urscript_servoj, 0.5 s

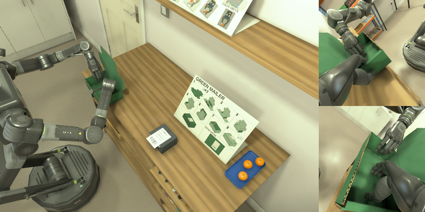R joints 56 20 -47 84 70 -76 -34, 518 -23 837, 2 1 -100, 21 98 2, 62, tips 10 7 123, 21 85 125, 4 85 125, -12 86 122, -27 88 109. L joints 61 29 -41 71 89 -94 -69, 529 158 860, 0 -3 -100, 16 99 -3, 9, tips 19 -56 117, 21 -81 129, 3 -79 125, -13 -76 123, -28 -77 110. Torso joints 251. Base. Camera 204 -1021 1932, 38 51 -78, 80 -60 0
servoj([0.9815, 0.3474, -0.8228, 1.4679, 1.2217, -1.3342, -0.5949]) # right
rq_move(89) # right
set_thumb([0.010, 0.007, 0.123]) # right
set_index([0.021, 0.085, 0.125]) # right
set_middle([0.004, 0.085, 0.125]) # right
set_ring([-0.012, 0.086, 0.122]) # right
set_little([-0.027, 0.088, 0.109]) # right
servoj([1.0694, 0.5016, -0.7202, 1.2391, 1.5467, -1.6333, -1.2030]) # left
rq_move(230) # left
set_thumb([0.019, -0.056, 0.117]) # left
set_index([0.021, -0.081, 0.129]) # left
set_middle([0.003, -0.079, 0.125]) # left
set_ring([-0.013, -0.076, 0.123]) # left
set_little([-0.028, -0.077, 0.110]) # left
set_torso([0.251])
set_base([0.000, 0.000, 0.0000])

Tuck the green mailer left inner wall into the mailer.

servoj([0.9472, 0.3535, -0.8204, 1.4562, 1.2272, -1.3059, -0.6215]) # right
rq_move(92) # right
set_thumb([0.015, 0.009, 0.124]) # right
set_index([0.021, 0.086, 0.125]) # right
servoj([1.0622, 0.5046, -0.7024, 1.2357, 1.5698, -1.6285, -1.2153]) # left
rq_move(255) # left
set_thumb([0.023, -0.075, 0.103]) # left
set_index([0.020, -0.073, 0.129]) # left
set_middle([0.003, -0.077, 0.125]) # left
set_ring([-0.013, -0.068, 0.122]) # left
set_base([0.000, 0.000, -0.0002])
